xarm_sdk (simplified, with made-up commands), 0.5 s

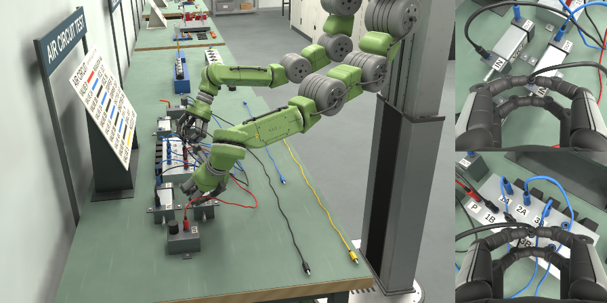R 673 -29 71, 47 33 -82, 57 -82 0, 8, tips 18 -11 130, 18 13 131, -18 5 131, -18 -5 132. L 654 350 76, 28 -50 -82, -87 -50 0, 8, tips 18 12 130, 18 -12 131, -18 -5 129, -18 5 129. Base. Camera 688 1385 709, -10 -89 -44, -99 13 -4
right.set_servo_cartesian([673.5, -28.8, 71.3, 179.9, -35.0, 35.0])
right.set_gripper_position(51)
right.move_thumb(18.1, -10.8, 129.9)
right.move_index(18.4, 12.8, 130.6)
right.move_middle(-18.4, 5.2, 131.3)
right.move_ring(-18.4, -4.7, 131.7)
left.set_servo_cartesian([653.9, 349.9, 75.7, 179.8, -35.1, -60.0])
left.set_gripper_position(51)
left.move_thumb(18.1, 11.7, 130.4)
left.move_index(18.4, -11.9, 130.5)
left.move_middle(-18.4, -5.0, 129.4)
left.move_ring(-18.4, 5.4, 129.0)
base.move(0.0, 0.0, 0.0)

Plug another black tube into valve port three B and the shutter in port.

right.set_servo_cartesian([673.3, -28.9, 57.0, 179.8, -35.0, 35.0])
right.set_gripper_position(0)
right.move_thumb(18.1, -0.3, 123.8)
right.move_index(18.4, -4.7, 120.1)
right.move_middle(-18.4, -13.8, 118.8)
right.move_ring(-18.4, 14.3, 118.2)
left.set_servo_cartesian([653.8, 349.7, 62.8, 179.9, -35.0, -60.0])
left.set_gripper_position(0)
left.move_thumb(18.1, 0.1, 123.8)
left.move_index(18.4, 5.5, 120.4)
left.move_middle(-18.4, 9.5, 120.4)
left.move_ring(-18.4, -9.1, 120.0)
base.move(0.1, -0.1, 0.0)
